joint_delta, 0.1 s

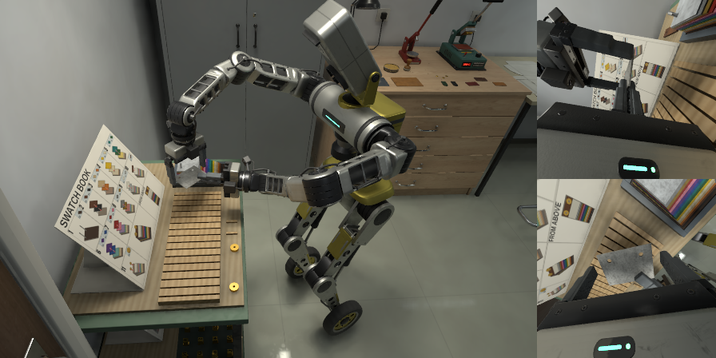R joints 113 10 -122 55 -55 82 -76, 569 -104 166, 0 0 -100, -93 -37 0, 110. L joints 96 12 -126 104 -22 -64 40, 535 -78 151, 84 -55 0, 0 0 -100, 2. Torso joints 394. Base. Camera 801 786 915, -39 -65 -65, -88 47 5

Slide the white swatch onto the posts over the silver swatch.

R494500500499498495500500 L501501501501501500500498 B500500500
